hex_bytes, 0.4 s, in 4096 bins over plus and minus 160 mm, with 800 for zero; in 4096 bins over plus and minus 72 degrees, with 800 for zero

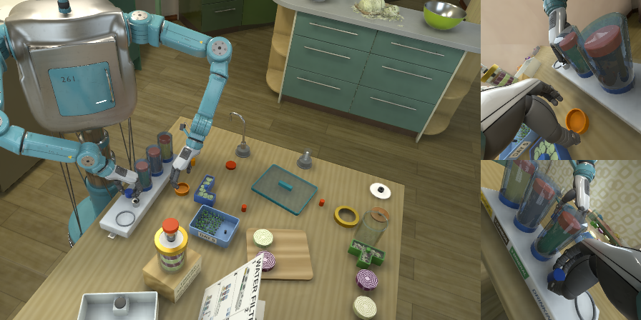R -302 1086 925, 3 100 1, 100 -3 1, 20, tips 15 24 124, 24 58 124, 4 59 123. L -123 1073 1001, 0 100 1, 49 -1 87, 72, tips 15 -3 125, 21 -91 125, 4 -91 125. Base. Camera 1146, 6 69 72, 100 -9 0

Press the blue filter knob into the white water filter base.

8028007CE800800800F3C8008008008008008008008008008008008008008008003EC800800800800800800800800800800800800
